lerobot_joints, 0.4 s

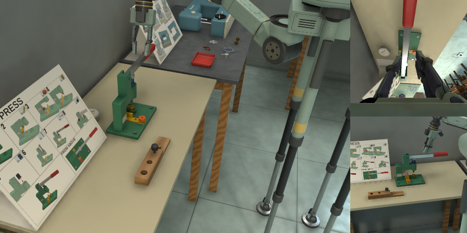R joints 37 112 -80 89 -56 86 141, 729 180 243, -3 32 -95, -99 -10 -1, 34. Torso joints 620. Base. Camera 299 1324 788, 20 -80 -57, -96 -27 4
{"j1.pos": 36.9, "j2.pos": 112.2, "j3.pos": -79.7, "j4.pos": 88.8, "j5.pos": -56.1, "j6.pos": 85.5, "j7.pos": 140.6, "grip.pos": 28, "t1.pos": 620.3, "forward.pos": 0.0, "left.pos": 0.0, "turn_left.pos": 0.0}

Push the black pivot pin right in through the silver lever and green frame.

{"j1.pos": 28.2, "j2.pos": 110.2, "j3.pos": -77.6, "j4.pos": 85.9, "j5.pos": -59.8, "j6.pos": 94.1, "j7.pos": 131.0, "grip.pos": 28, "t1.pos": 619.6, "forward.pos": 0.0, "left.pos": 0.1, "turn_left.pos": 0.0}
